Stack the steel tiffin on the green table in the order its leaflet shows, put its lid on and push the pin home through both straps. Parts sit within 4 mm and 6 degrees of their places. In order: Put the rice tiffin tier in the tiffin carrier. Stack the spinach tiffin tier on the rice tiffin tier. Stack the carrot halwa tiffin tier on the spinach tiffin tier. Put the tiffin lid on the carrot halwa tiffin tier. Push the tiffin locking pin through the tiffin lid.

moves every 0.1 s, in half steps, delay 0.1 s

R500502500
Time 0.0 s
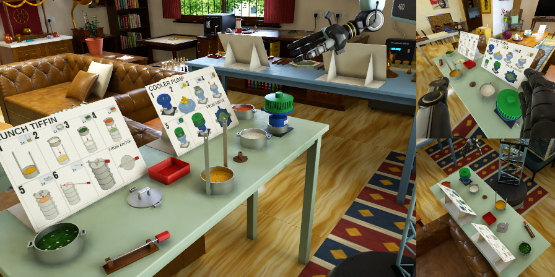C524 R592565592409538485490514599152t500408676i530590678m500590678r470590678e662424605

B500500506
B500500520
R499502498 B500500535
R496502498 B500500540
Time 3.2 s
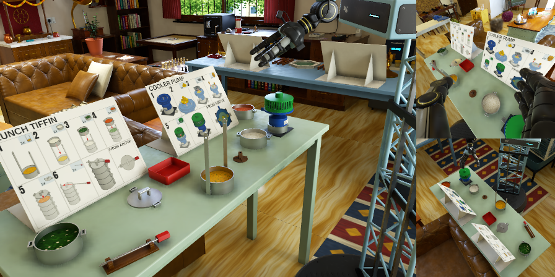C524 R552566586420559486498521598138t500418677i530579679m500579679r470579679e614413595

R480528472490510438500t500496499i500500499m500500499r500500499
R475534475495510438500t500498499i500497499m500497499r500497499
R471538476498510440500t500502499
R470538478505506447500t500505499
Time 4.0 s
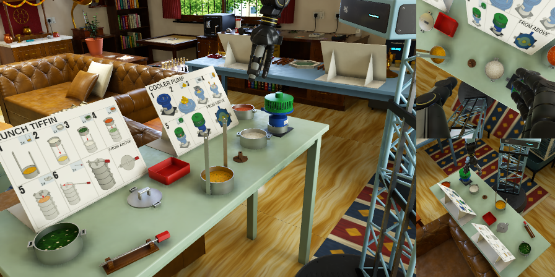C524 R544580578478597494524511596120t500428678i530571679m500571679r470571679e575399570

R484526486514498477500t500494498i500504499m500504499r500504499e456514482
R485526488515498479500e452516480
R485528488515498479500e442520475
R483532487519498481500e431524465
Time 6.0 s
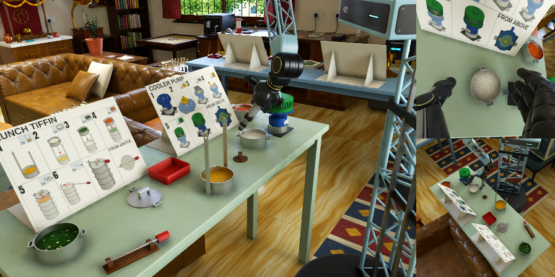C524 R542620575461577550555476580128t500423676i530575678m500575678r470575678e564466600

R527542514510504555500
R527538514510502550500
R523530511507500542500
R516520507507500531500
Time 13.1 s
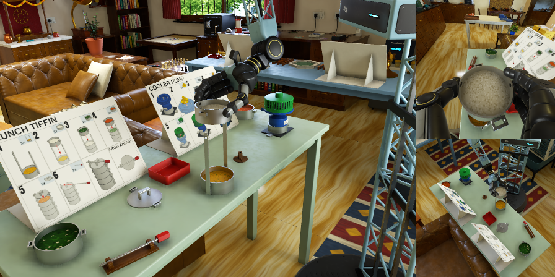C524 R504585503434547441432497574104t500437676i530546678m500564678r470564678e536441569

R504550495
R500546500
R500534500
R502518499
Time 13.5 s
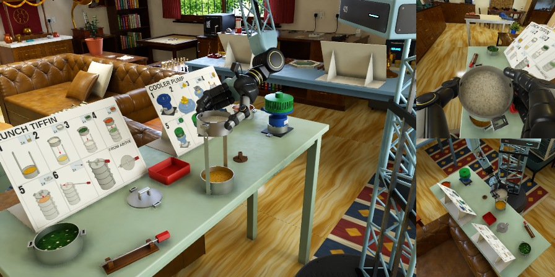C524 R505594502434547441432498573104t500437676i530546678m500564678r470564678e533451570

R501508502
hold
hold
hold
R502502499502500499500
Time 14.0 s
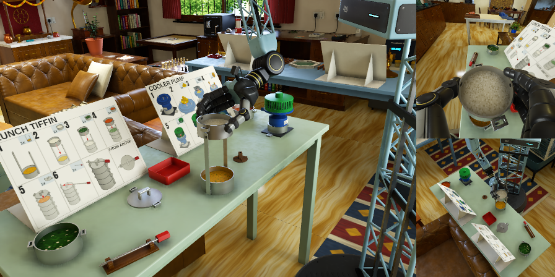C524 R505596502434547441432498573104t500437676i530546678m500564678r470564678e532454571

R503502498
R505504497502500499500
R504506500
R503508501
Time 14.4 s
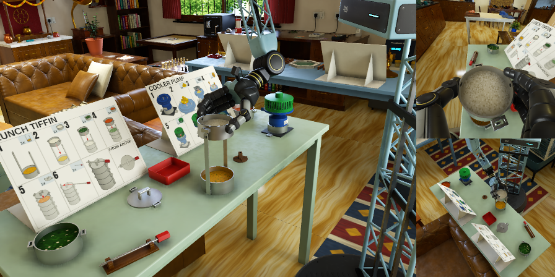C524 R506597501435548441432497573104t500437676i530546678m500564678r470564678e532454570

R500508500
R500508500
R500510500
R500510500
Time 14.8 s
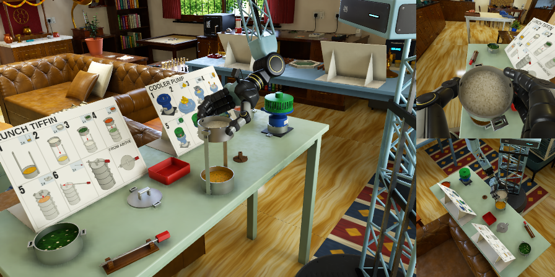C524 R506598502435548441432497573104t500437676i530546678m500564678r470564678e531455571

hold
hold
hold
R500522500
R501550502
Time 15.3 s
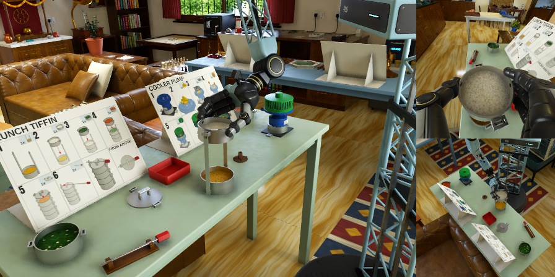C524 R506599501435548441432497573104t500437676i530546678m500564678r470564678e531456571

R501578502
R498592501
R500600500
R500600500t500516500m500485500r500485500
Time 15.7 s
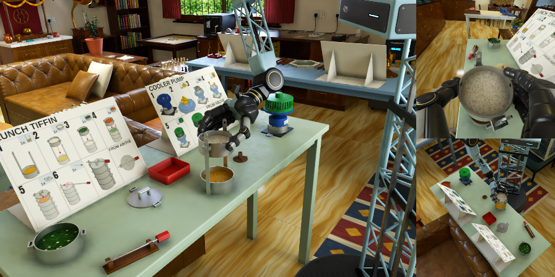C524 R505613502435548441432498573104t500437676i530546678m500564678r470564678e529471572

R501584502t500506500m500495500r500495500
R501560502t500499500m500501500r500501500
R501538502i500501500
R500524500i500502500m500501500r500501500e496516493
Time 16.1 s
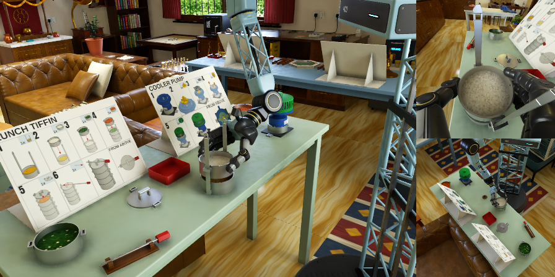C524 R505631502435547441432498573106t500435676i530546678m500565678r470565678e529489572

Rt500499500m500501500r500501500e493500493
Ri500503500m500502500r500502500
Rt500499500
Rm500501500r500501500
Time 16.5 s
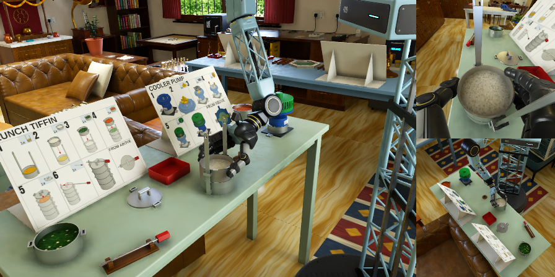C524 R505633502435548441432497573109t500434676i530548678m500566678r470566678e528491571

Rt500499500
Rt500496500i500506500m500504500r500504500
Rt500495500i500513500m500506500r500506500
Rt500496500i500515500m500505500r500505500
Rt500498500i500515500m500501500r500501500
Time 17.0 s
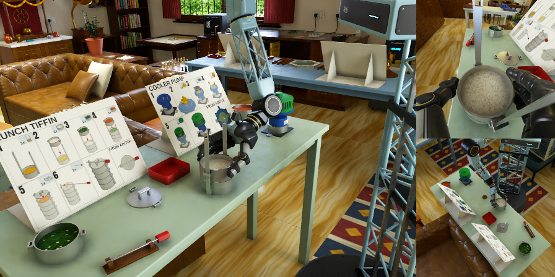C524 R505633502435548441432497573116t500431676i530554678m500570678r470570678e528491571

Ri500509500m500499500r500499500
Rm500498500r500498500
R501500502i500502500
R507492507t500496500i500505500m500502500r500502500
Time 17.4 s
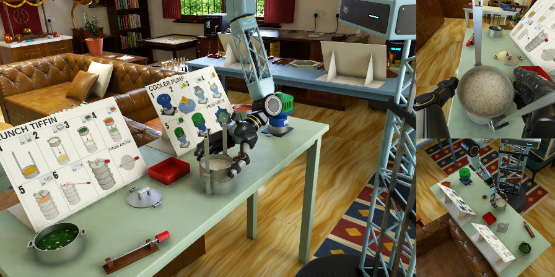C524 R505633502435548441432497573118t500430676i530568678m500571678r470571678e528491571

R514480515t500493500i500507500m500505500r500505500
R516452523502498499500r500504500
R510426524503498498500
R490402511503496498500m500501500e523382519
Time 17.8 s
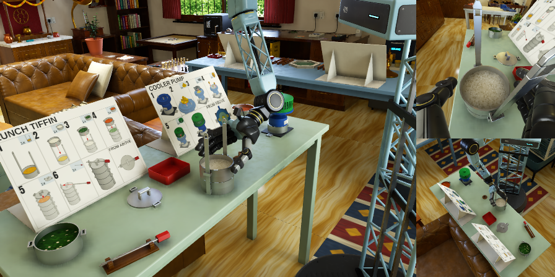C524 R507628505435548441432497573126t500424676i530574678m500574678r470574678e529485573

R471394492502496496500e555380544
R452400468502496496500e538386519
R438414444
R424440418501500497500
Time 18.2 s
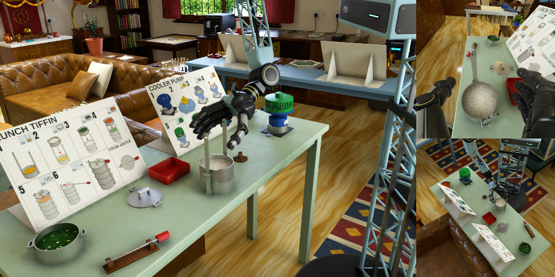C524 R503607504437552442431497572129t500423676i530575678m500575678r470575678e536462578

R418462405501504497500
R418482405500506500500
R416494409500508500500
R412508406500512500500
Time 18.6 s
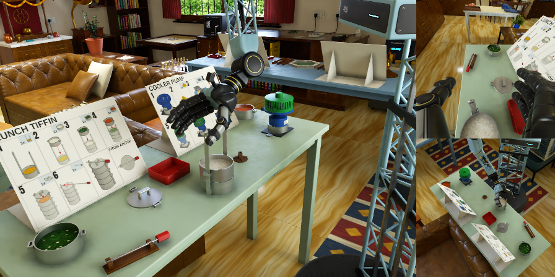C524 R486598486437553443432497573129t500423676i530575678m500575678r470575678e527453564

R409516406502514499500
R407526414502516499500e442524406
R405532422500518500500e446532404
R401538427500522500500e450540404
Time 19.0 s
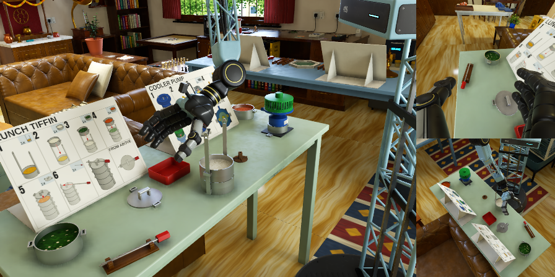C524 R467600467433554449438498579129t500423676i530575678m500575678r470575678e515457546

R399542431502524499500
R399548435502524499500
R400550440503526501500
R396554442501528502500
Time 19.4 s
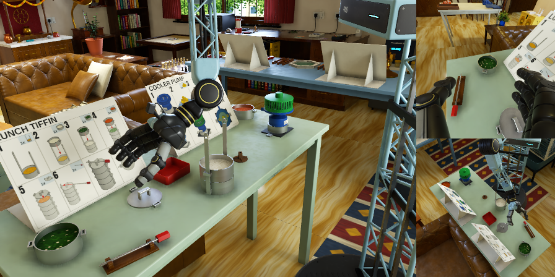C524 R446608452426554459451498587129t500423676i530575678m500575678r470575678e506467527

R396554442500528500500
R399556442500530500500
R403556445501530502500
R415550449501526502500
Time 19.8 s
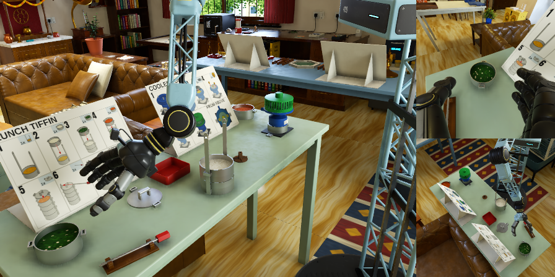C524 R424619440420554474468499595129t500423676i530575678m500575678r470575678e501480508

R431542456501522502500
R453528470501516502500
R474518485503510501500
R488508496
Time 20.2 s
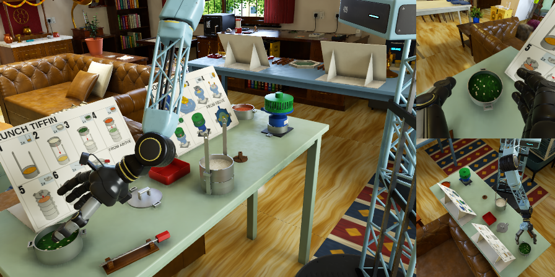C524 R409627430416553487483499599129t500423676i530575678m500575678r470575678e500493491

R496504500500502500500
hold
hold
hold
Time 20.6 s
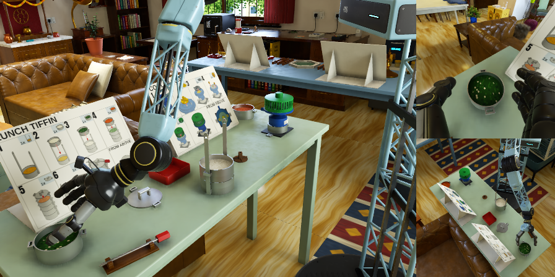C524 R407628430416553489486498599129t500423676i530575678m500575678r470575678e500494489

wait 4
R498502501
hold
hold
hold
R485504502
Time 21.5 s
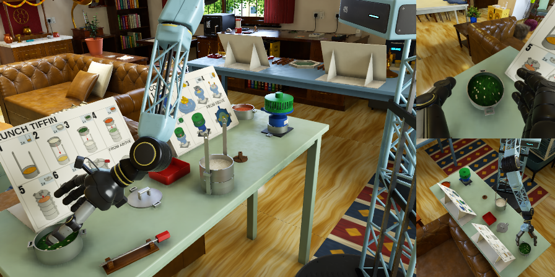C524 R407628430416553489486498599129t500423676i530575678m500575678r470575678e500494489

R471506502
R465514500
R472526501500498500500
R485544502
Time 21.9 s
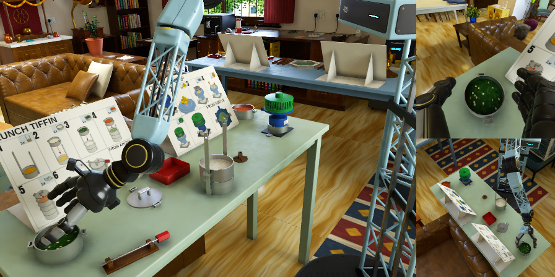C524 R401630430416553489485498599129t500423676i530575678m500575678r470575678e500497488

R495558503t500503500i500499500m500498500r500498500
R500558500t500506500i500495500m500495500r500495500
R500546500t500509500i500492500m500491500r500491500
R502534499t500510500i500489500m500489500r500489500
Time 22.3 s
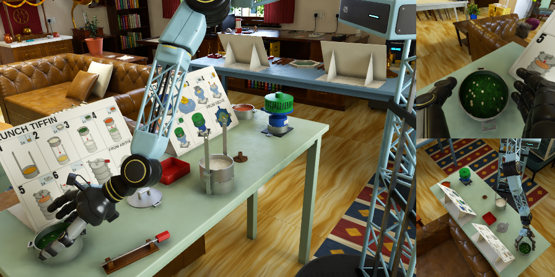C524 R400641430416553488485498599123t500426676i530572678m500572678r470572678e502507486

R501524502t500508500i500489500m500489500r500489500
Rt500506500i500488500m500489500r500489500
R500506500t500497500i500501500m500500501r500499500
Rt500506502i500499501m500497501r500496501
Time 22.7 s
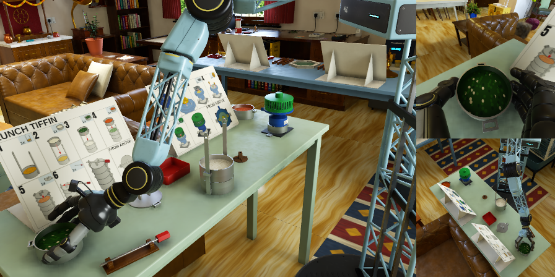C524 R400644430416553488485497599106t500432676i530559678m500562678r470563678e503512485

Rt500517502i500496501m500492501r500492501
Rt500522501i500491500m500489500r500488501
Rt500521500i500487499m500483499r500481500
R500504500t500523498i500490499m500480499r500480500
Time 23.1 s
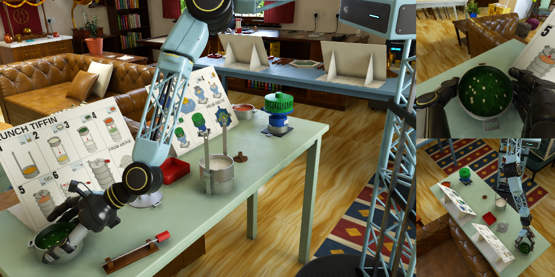C524 R400644430416553489485497599105t500436677i530555679m500564678r470563678e503512484

R501496502t500523498i500492499m500479499r500479499
R506486506i500496500
R513472510497496499500r500479500
R523462519498494501500
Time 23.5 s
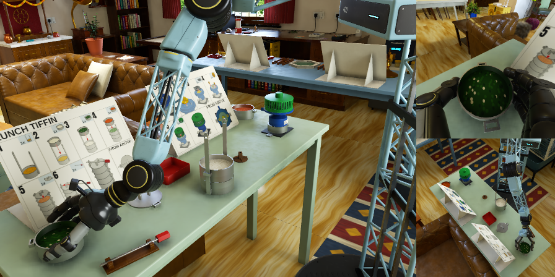C524 R401642431416553488484497599103t500436676i530546678m500563678r470562678e503511485

R535450530498490501500
R547444539500488500500
R560434552500484500500
R573432561498480501500e501406593
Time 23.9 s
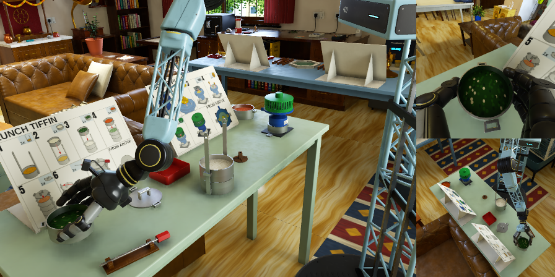C524 R409632437417553482477498597104t500436676i530545678m500563678r470562678e500498496

R577430568498478501500e508408601
R580432568500478500500
R582434569500476500500
R584436568500476500500
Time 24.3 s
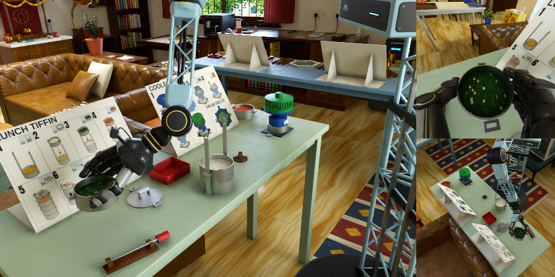C524 R426618450421553470463498593104t500436676i530545678m500563678r470562678e502480515

R583436571500476500500
R583436571500476500500
R585438570498476501500
R585438570498476501500
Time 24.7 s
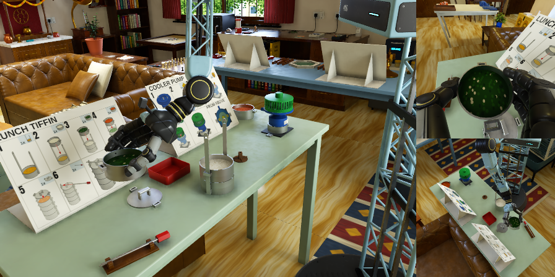C524 R444604464427553457448497586104t500436676i530545678m500563678r470562678e509465536

R585438570500476500500
R583438571500476500500e572428587
R583440571497476499500e577432584
R586444571499476498500e584436582
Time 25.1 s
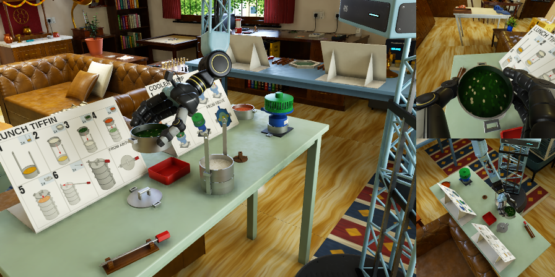C524 R461591478434553446435498576104t500436676i530545678m500563678r470562678e522451555

R589454572500478500500e584446580
R592470573500478500500e581460570
R583488566499480498500e568476557
R569502554499484498500e548488541
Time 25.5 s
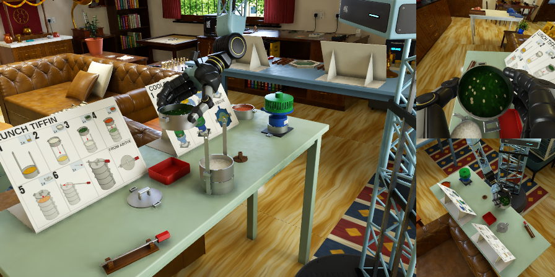C524 R480583493443553437425498566104t500436676i530545678m500563678r470562678e538440571

R546508537e530496526
R527506521500494500500e515498512
R512504509e508498505
R505502504500498500500e503496501
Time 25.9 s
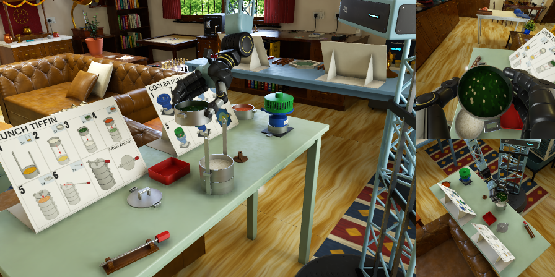C524 R489584500448553433421498561104t500436676i530545678m500563678r470562678e545438577

Re501496497
R501500502
hold
hold
hold
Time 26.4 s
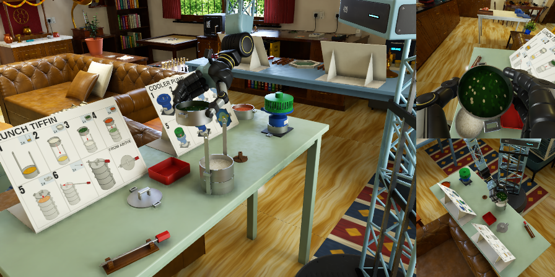C524 R489584500448553433420498561104t500436676i530545678m500563678r470562678e545438577

R517500501
R540502504
R561502507501502502500
R571504508502502503500
R560512506
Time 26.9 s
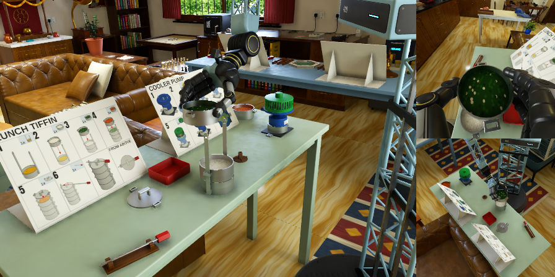C524 R496584501447553433421498561104t500436676i530545678m500563678r470562678e548438580

R542522503502500499500
R520538502
R507550500
R500546500
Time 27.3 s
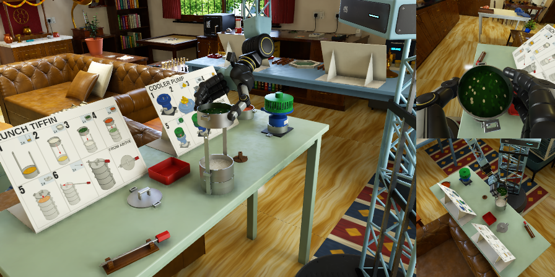C524 R505588502446553434421496561104t500436676i530545678m500563678r470562678e549443583

R500532500
R500516500
R502508499
hold
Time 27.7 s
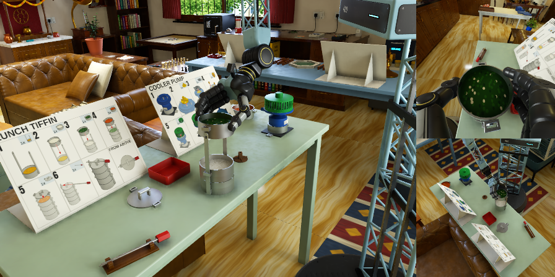C524 R505596502447553434421497561104t500436676i530545678m500563678r470562678e547450585

hold
hold
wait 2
R502500499
hold
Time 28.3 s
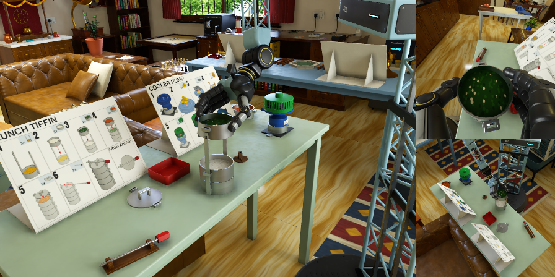C524 R505596502447553434421497561104t500436676i530545678m500563678r470562678e547450585

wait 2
R500500500
R499500498
R499502498503500501500
R500506500
R500506500
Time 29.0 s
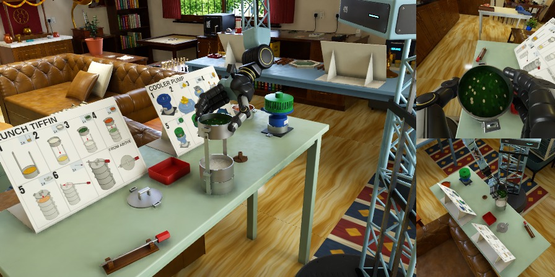C524 R505596502447554435421496561104t500436676i530545678m500563678r470562678e547450584

R500508500
R500508500
R500510500
R500508500
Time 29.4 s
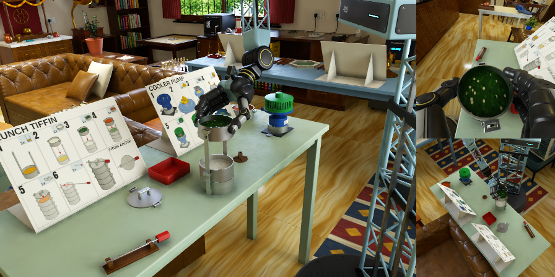C524 R505598502447554435421496561104t500436676i530545678m500563678r470562678e546452584

R503506501
hold
hold
R500500500
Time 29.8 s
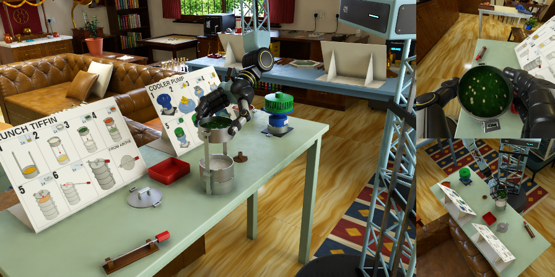C524 R505599502447554435421496561104t500436676i530545678m500563678r470562678e546453585

R500512500
R500534500
R500560500
R498582501
R498586501t500512500m500489500r500490500
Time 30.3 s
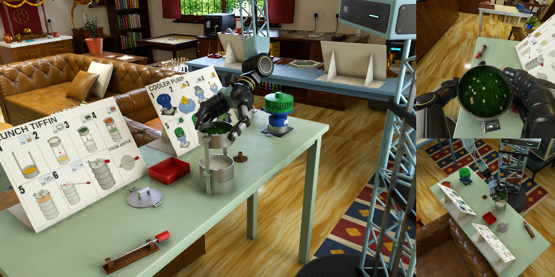C524 R505605501447554435421496561104t500436676i530545678m500563678r470562678e545460585

R500570500t500501500m500500501r500500501e499566510
R501548502t500499500i500501500m500501500r500501500e501544506
R501530502
R500516500t500499500i500502500m500500499r500501500
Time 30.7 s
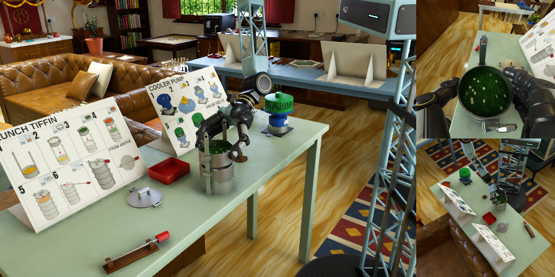C524 R505620502447554434421496561107t500434676i530545678m500565678r470564678e543475587

Rt500499500i500502500m500501500
Rt500498500i500503500m500502500r500502500
hold
Rm500500501r500500499
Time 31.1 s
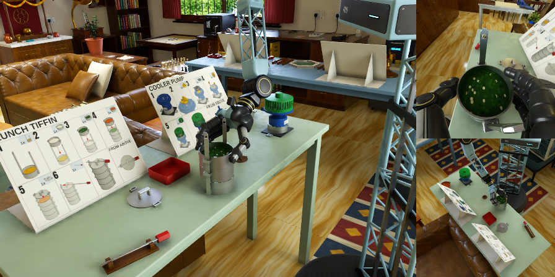C524 R505622502447554435421496561110t500433676i530547678m500566678r470565678e543476586

Ri500506500m500502500r500501500
Rt500497500i500512500m500505500r500505500
Rt500496500i500516500m500506500r500506501
Rt500497500i500516500m500504500r500504500
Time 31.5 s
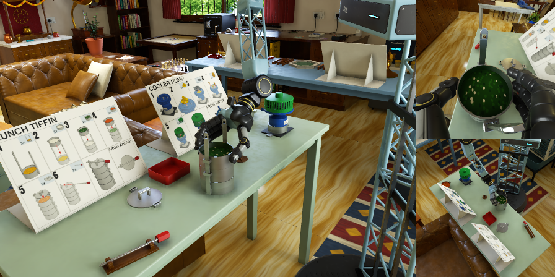C524 R505622502447554435421496561115t500431676i530556678m500569678r470568678e543476586

Rt500499500i500510500m500501500r500501500
Rm500498500r500498500
Rm500497500
Rr500498500
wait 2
